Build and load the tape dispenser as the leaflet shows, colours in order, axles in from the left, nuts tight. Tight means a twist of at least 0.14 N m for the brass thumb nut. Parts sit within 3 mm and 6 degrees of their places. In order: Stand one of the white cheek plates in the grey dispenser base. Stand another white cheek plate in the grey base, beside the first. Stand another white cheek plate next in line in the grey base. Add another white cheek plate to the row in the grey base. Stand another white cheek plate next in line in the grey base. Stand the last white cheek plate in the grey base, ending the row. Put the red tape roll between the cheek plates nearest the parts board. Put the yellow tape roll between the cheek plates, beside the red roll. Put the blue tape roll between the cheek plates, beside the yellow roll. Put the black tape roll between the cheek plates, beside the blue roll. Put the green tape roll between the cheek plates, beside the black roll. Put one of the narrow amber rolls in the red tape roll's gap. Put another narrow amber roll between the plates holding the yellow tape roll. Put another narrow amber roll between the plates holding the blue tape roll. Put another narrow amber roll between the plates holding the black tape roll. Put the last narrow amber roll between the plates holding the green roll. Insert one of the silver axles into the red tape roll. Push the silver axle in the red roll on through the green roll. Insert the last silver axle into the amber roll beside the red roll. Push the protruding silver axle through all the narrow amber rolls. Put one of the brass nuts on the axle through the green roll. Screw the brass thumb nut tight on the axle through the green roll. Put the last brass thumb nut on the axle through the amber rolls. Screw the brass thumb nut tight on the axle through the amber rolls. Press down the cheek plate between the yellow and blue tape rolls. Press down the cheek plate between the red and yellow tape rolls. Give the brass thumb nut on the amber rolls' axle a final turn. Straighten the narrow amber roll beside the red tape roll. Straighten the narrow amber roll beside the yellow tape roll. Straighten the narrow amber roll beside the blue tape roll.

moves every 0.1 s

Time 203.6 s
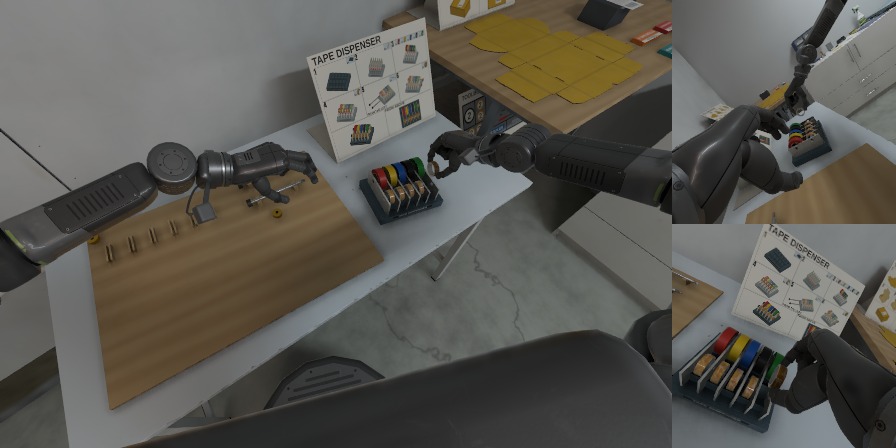C557 R564638382477596513466480592019t515523624i515569625m506545562r490542556l478542551e621563293 L482615347550585516423553464058t515490625i524417626m506417626r490460566l479461560e388579275 E487556

R501522500
R499514499
R500506499500500499500
hold
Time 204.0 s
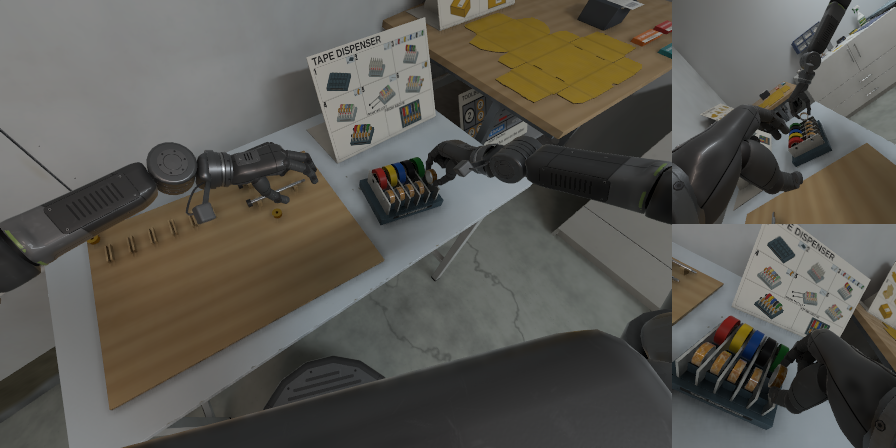C557 R565643382478597513466480592019t515523624i515569625m506545562r490542556l478542551e620566294 L482615347550585516423553464058t515490625i524417626m506417626r490460566l479461560e388579274 E487556

Rt500515496r500501499
hold
hold
R498500498500499501500e499496503
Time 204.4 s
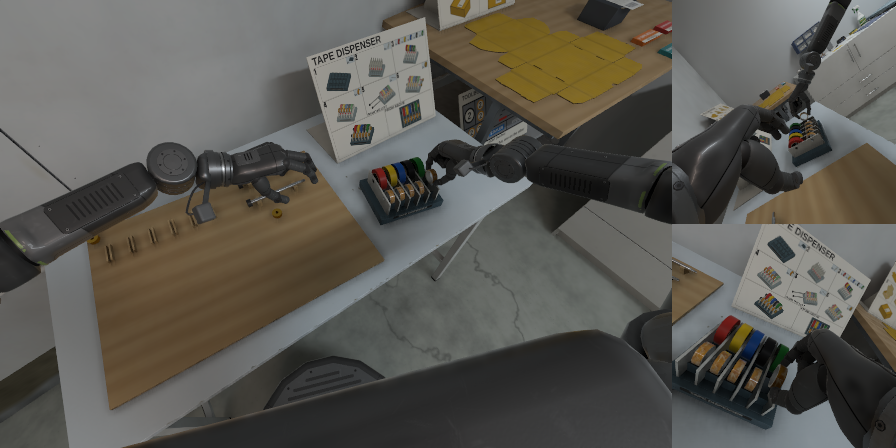C557 R565643382478597513466480592019t515523624i515569625m506545562r490543556l478542551e620566294 L482615347550585516423553464058t515490625i524417626m506417626r490460566l479461560e388579275 E487556

R499501499500498503500
R500503500
R500506500
R499513499
